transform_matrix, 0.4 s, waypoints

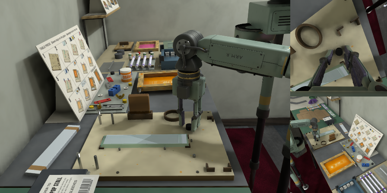R 468 208 45, 0 0 -100, -86 50 0, 34. Base. Camera 529 888 454, 9 -90 -42, -99 -7 -7
matrix: -0.502 -0.865 -0.002 0.468 -0.865 0.502 0.005 0.208 -0.003 0.004 -1.000 0.045; gripper: 0.034
base: 0.000 0.000 0.000

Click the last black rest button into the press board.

matrix: -0.514 -0.858 0.002 0.471 -0.858 0.514 -0.002 0.202 0.000 -0.003 -1.000 0.074
